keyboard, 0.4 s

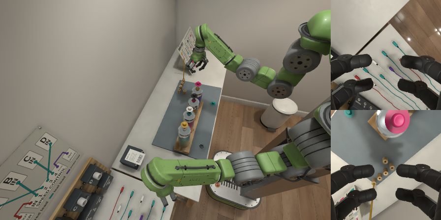R 147 676 808, -7 100 2, -89 -5 -46, 26, tips 19 -21 131, 18 21 130, -18 21 130, -18 -21 131. L -64 717 107, 0 100 0, 42 0 -91, 35, tips 18 25 130, 18 -25 130, -18 -25 130, -18 25 130. Base. Camera 1022, -7 81 58, 100 8 0

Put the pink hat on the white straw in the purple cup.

R> d21 r21 w56 k2 e7 l4 L> w1
